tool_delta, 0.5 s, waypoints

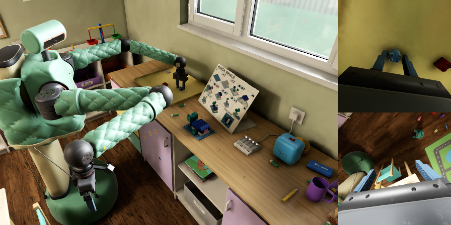R -302 754 554, 0 100 0, 24 0 -97, 110. L 59 966 1686, 0 100 0, -84 0 54, 43. Camera 1712, -2 58 81, 100 3 0

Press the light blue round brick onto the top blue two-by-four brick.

R500500500 L500500500500500500460
